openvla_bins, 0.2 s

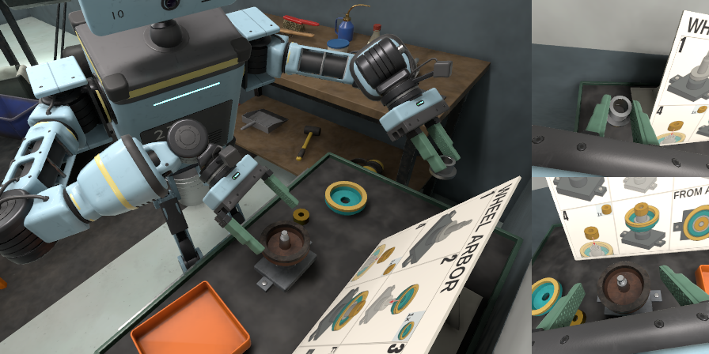R 16 82 612, 73 69 3, -53 59 -61, 110. L 314 -30 605, 50 86 -13, -82 42 -38, 29. Camera 586, -6 -74 -67

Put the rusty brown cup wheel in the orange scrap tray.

133 139 134 128 128 128 236 128 128 128 128 128 128 40
